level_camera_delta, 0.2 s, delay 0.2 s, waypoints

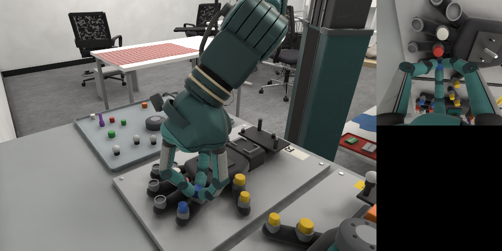R 8 276 309, 0 100 0, 98 0 22, 9, tips 0 -12 150, 12 7 151, -11 6 151. Base. Camera 332, -1 47 88, 100 3 0

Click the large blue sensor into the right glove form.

R500498500501500500541t500538469i456474450m545474448 B500500500
